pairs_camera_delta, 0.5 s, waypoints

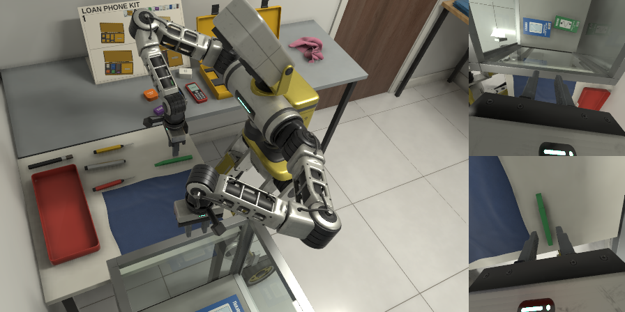R -213 -28 1415, -13 64 76, -38 -74 56, 36. L -98 190 1038, -14 64 75, -93 18 -32, 32. Base. Camera 1152, 13 -64 -76

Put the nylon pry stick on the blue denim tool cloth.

R: position x=-8 y=+41 z=+45 | L: position x=-1 y=-1 z=+0 rotation rx=+0.0 ry=+0.0 rz=+0.1 | base forward=+0 left=+0 turn_left=+0.0
